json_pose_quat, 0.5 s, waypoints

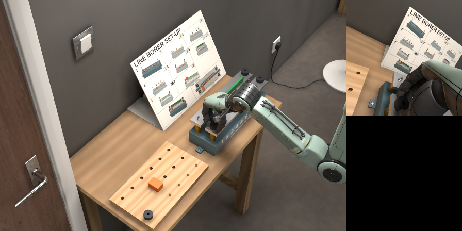R 508 -38 142, 0 1 -100, 86 -50 0, 20, tips 13 34 148, 32 72 150, 9 74 150, -14 52 67. Base. Camera 71 1035 1426, 33 -59 -73, -87 -49 0
{"arm": {"position": [0.508, -0.038, 0.142], "rotation": [0.002, -0.867, -0.498, -0.002], "gripper": 0.020, "thumb": [0.013, 0.034, 0.148], "index": [0.032, 0.072, 0.150], "middle": [0.009, 0.074, 0.150], "ring": [-0.014, 0.052, 0.067]}, "base": [0.000, 0.000, 0.000]}

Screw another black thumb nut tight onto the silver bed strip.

{"arm": {"position": [0.507, -0.037, 0.142], "rotation": [0.001, -0.922, -0.388, 0.001], "gripper": 0.003, "thumb": [0.031, 0.067, 0.136], "index": [0.028, 0.056, 0.143], "middle": [0.007, 0.058, 0.143]}}
